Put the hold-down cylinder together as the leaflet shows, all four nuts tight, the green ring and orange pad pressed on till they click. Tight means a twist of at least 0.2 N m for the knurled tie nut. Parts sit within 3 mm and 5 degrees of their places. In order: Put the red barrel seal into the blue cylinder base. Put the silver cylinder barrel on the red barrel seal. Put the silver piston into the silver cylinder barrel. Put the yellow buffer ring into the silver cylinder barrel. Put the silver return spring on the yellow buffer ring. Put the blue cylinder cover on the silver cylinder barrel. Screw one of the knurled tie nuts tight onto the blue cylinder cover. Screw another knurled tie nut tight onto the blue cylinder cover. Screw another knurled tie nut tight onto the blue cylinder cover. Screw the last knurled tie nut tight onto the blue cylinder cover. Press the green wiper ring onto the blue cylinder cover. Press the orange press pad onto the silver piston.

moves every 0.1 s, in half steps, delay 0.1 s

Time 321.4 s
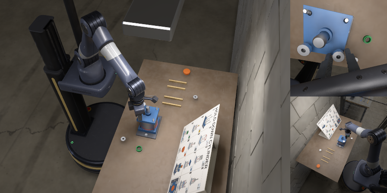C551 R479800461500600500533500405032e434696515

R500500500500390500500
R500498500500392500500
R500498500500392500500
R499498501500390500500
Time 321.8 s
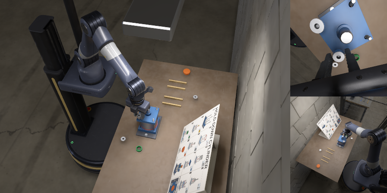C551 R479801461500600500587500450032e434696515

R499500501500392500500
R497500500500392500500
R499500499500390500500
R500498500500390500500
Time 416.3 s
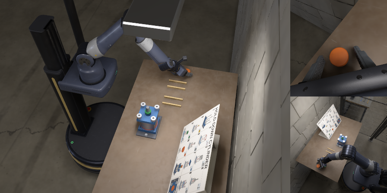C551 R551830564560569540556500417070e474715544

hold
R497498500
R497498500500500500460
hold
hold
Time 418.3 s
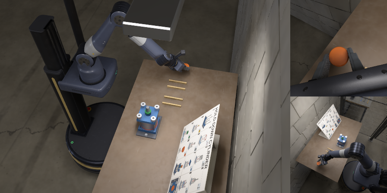C551 R546811557561569538552500415042e461703542

R450444418500518500500
R448450417500518500500
R447456415500520500500
R446460413500522500500
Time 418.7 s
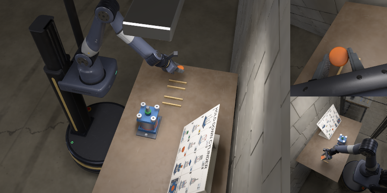C551 R536799540566569530541500409042e445694538

R446464410500522500500
R446466410500522500500
R445468408499524501500
R445470408497526500500
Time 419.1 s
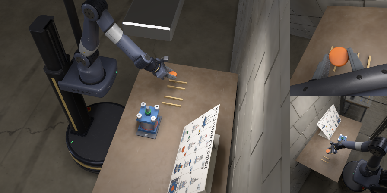C551 R524791521570569519526500403042e432689536

R443474407499526499500
R443476407500526500500
R442480406500526500500
R443482407500528500500
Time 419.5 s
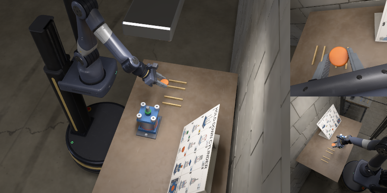C551 R512785501572569505507500400042e422686536

R443486404500528500500
R445488406499526501500
R449494415499524501500
R456498426500522500500
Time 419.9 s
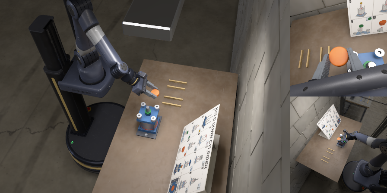C551 R500782481572569491487500401042e418686535

R464502441500518500500
R473504458499512501500
R486502477499506501500
hold
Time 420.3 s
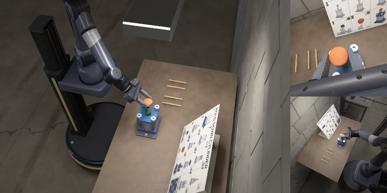C551 R492782468570569481474500403042e417686532

R500500500
hold
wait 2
R500500503
hold
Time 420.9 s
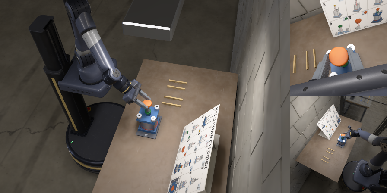C551 R491782467569569481473500404042e417686531

R501500501
hold
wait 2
R500502500
R499506499500502500500
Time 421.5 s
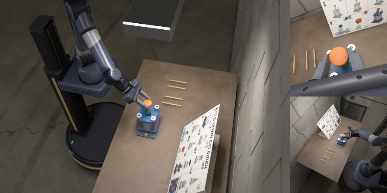C551 R492783467569569481473500404042e417686531

R499510499
R499510501
R500510500501500501500
R499510499
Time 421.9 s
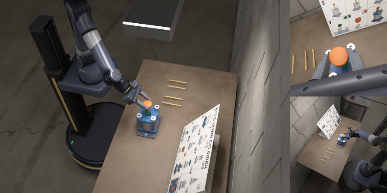C551 R492785467569569480473500404042e417687530

R499510499
R499510501
R499512501
R500510500
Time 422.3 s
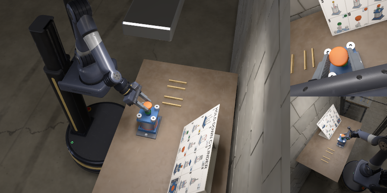C551 R492787467569570481473500404042e418687529

R500510500
R500510500
R500510500
R500514500
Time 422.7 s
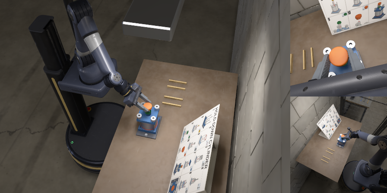C551 R492789467569570481473500404042e419688527

R500516500
hold
hold
R500504500
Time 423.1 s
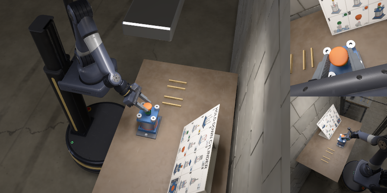C551 R491789467570569480473500404042e419688527

R500496500
hold
R500494500
hold
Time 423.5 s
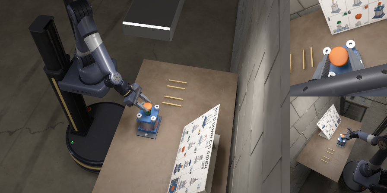C551 R492789467569570481473500404042e419688527

hold
R500498500
R500500500499500499516
hold
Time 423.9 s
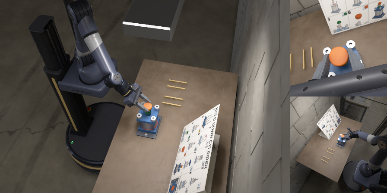C551 R492789467569570481473500404042e419688527

hold
hold
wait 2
R497490500
R497480500
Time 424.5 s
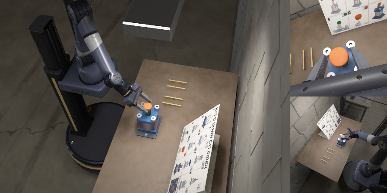C551 R492789467569570480473500404058e419688527

R500470500
R499462501
R488442505500498500500
R471424509500496500540
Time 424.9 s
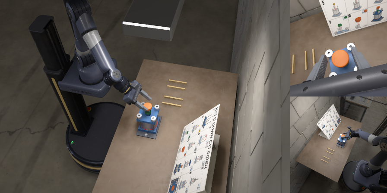C551 R492784467569570480473500404058e417686531

R451420513500496500540
R437430519500498500540
R426444523500500500539
R421456523
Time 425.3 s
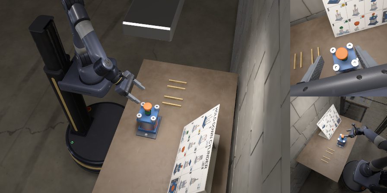C551 R482767470569570482475500403080e408684545

R432474520501502501500
R450492514501504501500
R469502508
R485504502
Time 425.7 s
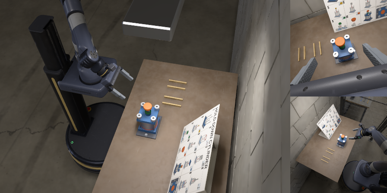C551 R467761474569570481473500404110e402684557

R494504500
hold
hold
hold
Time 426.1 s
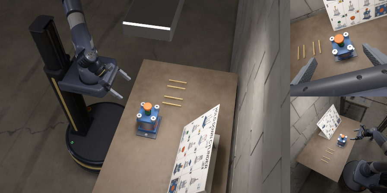C551 R465761475569570480473500404110e402684558

hold
hold
hold
hold
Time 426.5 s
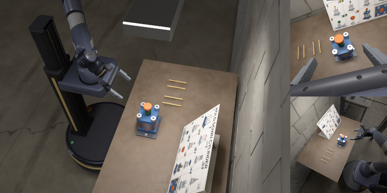C551 R465761475569570481473500404110e402684558

hold
hold
hold
hold
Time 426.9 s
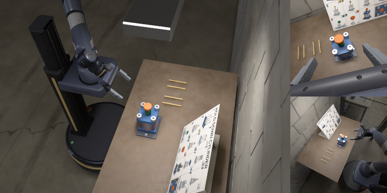C551 R465761475569570481473500404110e402684558

done
